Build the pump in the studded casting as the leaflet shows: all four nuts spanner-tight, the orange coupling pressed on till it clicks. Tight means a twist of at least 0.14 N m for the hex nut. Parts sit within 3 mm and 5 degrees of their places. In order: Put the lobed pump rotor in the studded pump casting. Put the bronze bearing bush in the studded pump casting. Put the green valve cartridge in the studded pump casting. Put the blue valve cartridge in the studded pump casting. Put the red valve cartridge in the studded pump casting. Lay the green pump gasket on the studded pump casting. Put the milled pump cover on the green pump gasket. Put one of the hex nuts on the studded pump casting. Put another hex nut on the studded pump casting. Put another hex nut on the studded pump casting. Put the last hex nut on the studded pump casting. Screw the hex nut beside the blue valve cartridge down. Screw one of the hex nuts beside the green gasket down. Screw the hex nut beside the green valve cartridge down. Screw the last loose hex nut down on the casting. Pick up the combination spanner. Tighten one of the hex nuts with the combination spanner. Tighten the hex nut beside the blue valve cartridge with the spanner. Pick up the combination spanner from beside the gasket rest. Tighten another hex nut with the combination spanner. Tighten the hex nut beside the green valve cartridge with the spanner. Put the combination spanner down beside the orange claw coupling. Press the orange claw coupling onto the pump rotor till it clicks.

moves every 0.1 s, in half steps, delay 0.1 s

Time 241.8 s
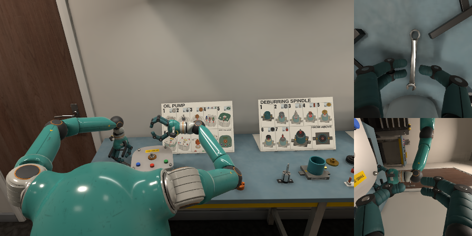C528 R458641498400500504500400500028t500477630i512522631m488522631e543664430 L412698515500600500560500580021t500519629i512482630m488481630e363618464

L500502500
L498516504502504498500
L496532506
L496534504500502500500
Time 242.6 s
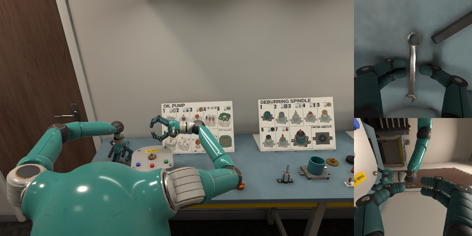C528 R458641498400500504500400500028t500477630i512522631m488522631e543664430 L411706516500600500561500579021t500519629i512481630m488481630e364623464

hold
L500502500
hold
Lt500495501i500504501m500504501
Lt500495500
Lt500495500i500505500m500505500
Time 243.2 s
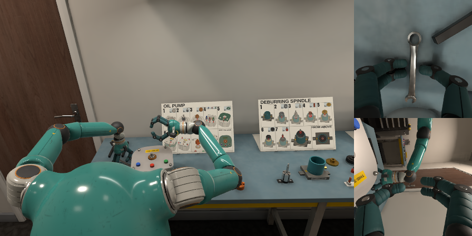C528 R458641498400500504500400500028t500477630i512522631m488522631e543664430 L411706516500600500561500579019t500519629i512482630m488482630e364623464

Lt500496500i500505500m500505500
Li500505500m500505500
Lt500502500i500502500m500505500
Lt500501499m500500499
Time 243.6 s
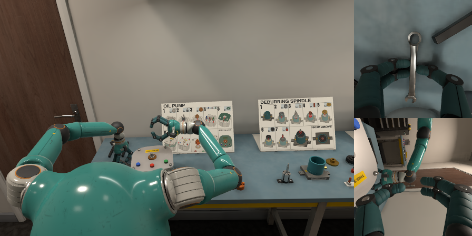C528 R458641498400500504500400500028t500477630i512522631m488522631e543664430 L411706516500600500561500579009t500514630i512488631m488488631e364623464

Lt500498498i500501499m500501499
Lm500500499
Lt500496499i500502500m500502500
Lt500497499
L500498500i500502499
L500494500i500503499m500502499
